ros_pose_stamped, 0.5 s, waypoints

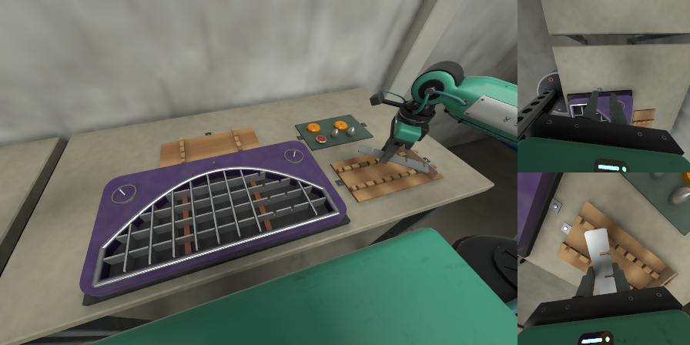R 399 -494 948, 0 0 -100, 72 -70 0, 33. L 425 428 1108, 10 -2 -99, 97 -20 10, 22. Base. Head -17 50. Camera 126 -22 1343, 61 -19 -77, -29 -96 0
right_pose: {position: {x: 0.3987, y: -0.4938, z: 0.9476}, orientation: {x: -0.921, y: -0.390, z: -0.001, w: 0.002}}
right_gripper: {position: 0.0331}
left_pose: {position: {x: 0.4251, y: 0.4283, z: 1.1084}, orientation: {x: 0.774, y: 0.631, z: 0.034, w: 0.039}}
left_gripper: {position: 0.0217}
base: {forward: 0.0000, left: 0.0000, turn_left: 0.000}
head: {pan: -0.296, tilt: 0.874}

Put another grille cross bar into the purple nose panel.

right_pose: {position: {x: 0.4144, y: -0.4214, z: 0.9946}, orientation: {x: -0.940, y: -0.336, z: 0.021, w: 0.057}}
right_gripper: {position: 0.0200}
left_pose: {position: {x: 0.4444, y: 0.3362, z: 1.1111}, orientation: {x: 0.864, y: 0.484, z: 0.068, w: 0.119}}
